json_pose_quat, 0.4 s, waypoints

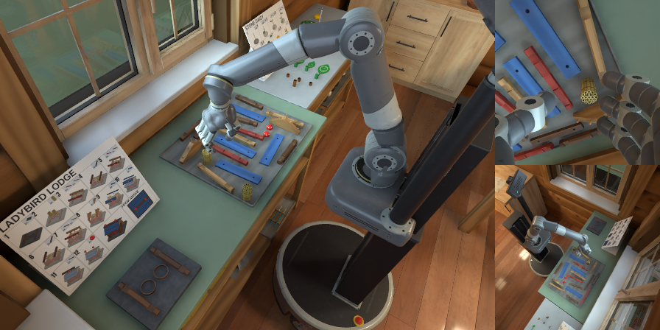R 582 176 200, 10 -9 -99, 50 87 -2, 50, tips 0 -37 176, 30 36 178, 0 36 178, -30 36 178. Base. Camera 67 841 1025, 33 -57 -75, -84 -55 4
{"arm": {"position": [0.582, 0.176, 0.200], "rotation": [0.060, 0.257, 0.964, -0.028], "gripper": 0.050, "thumb": [0.000, -0.037, 0.176], "index": [0.030, 0.036, 0.178], "middle": [0.000, 0.036, 0.178], "ring": [-0.030, 0.036, 0.178]}, "base": [0.000, 0.000, 0.000]}

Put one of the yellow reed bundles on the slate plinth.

{"arm": {"position": [0.664, 0.161, 0.100], "rotation": [0.104, 0.302, 0.947, -0.032], "thumb": [0.000, -0.038, 0.177]}}
